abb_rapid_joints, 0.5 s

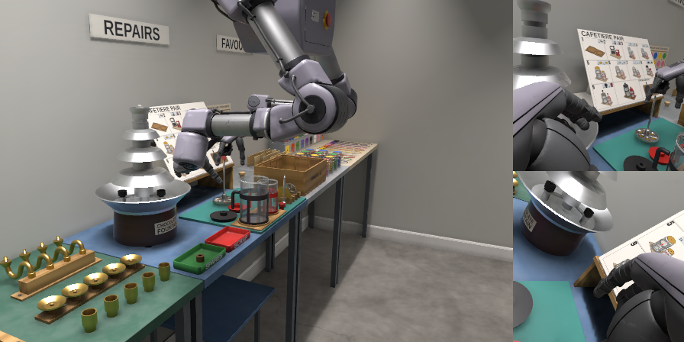R joints -25 27 120 49 -59 -40, 330 -281 190, 6 4 -100, 68 73 7, 58, tips 15 -3 125, 25 96 126, 5 43 74, -11 40 66, -27 37 59. L joints -45 6 131 69 -55 -30, 200 82 241, -6 -73 -68, -92 31 -25, 96, tips 15 11 123, 26 -103 125, 5 -104 125, -16 -104 122, -40 -101 104. Torso joints 647. Base. Camera -425 1047 513, 42 -88 -23, -90 -44 1
T_ROB_R: MoveAbsJ [-24.5,26.6,119.9,48.7,-58.9,-40.4], vmax, fine, tool0;
T_ROB_R: g_MoveTo 58.3;
T_ROB_R: Set_thumb [15.3,-3.3,125.0];
T_ROB_R: Set_index [25.0,96.5,126.4];
T_ROB_R: Set_middle [5.0,43.4,73.9];
T_ROB_R: Set_ring [-11.3,40.0,65.8];
T_ROB_R: Set_little [-27.0,37.5,59.0];
T_ROB_L: MoveAbsJ [-45.0,5.7,131.0,68.6,-54.6,-29.8], vmax, fine, tool0;
T_ROB_L: g_MoveTo 96.0;
T_ROB_L: Set_thumb [15.1,10.8,123.4];
T_ROB_L: Set_index [25.6,-102.6,125.4];
T_ROB_L: Set_middle [5.0,-104.2,125.3];
T_ROB_L: Set_ring [-15.9,-104.2,121.7];
T_ROB_L: Set_little [-39.6,-101.3,103.5];
Set_torso [647.3];
Set_base [0.0,0.0,0.0];

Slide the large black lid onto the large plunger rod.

T_ROB_R: MoveAbsJ [-20.6,17.9,113.9,45.7,-66.9,-46.4], vmax, fine, tool0;
T_ROB_R: g_MoveTo 53.0;
T_ROB_R: Set_thumb [15.2,0.8,123.9];
T_ROB_R: Set_index [24.9,92.1,125.2];
T_ROB_R: Set_middle [5.0,42.9,74.0];
T_ROB_R: Set_ring [-11.4,39.7,65.6];
T_ROB_R: Set_little [-27.0,36.6,59.6];
T_ROB_L: Set_thumb [15.2,10.9,124.1];
T_ROB_L: Set_index [25.8,-104.4,125.5];
T_ROB_L: Set_middle [5.0,-104.4,125.3];
T_ROB_L: Set_ring [-16.0,-104.3,121.7];
T_ROB_L: Set_little [-39.4,-101.6,103.9];
Set_base [0.0,0.1,0.0];
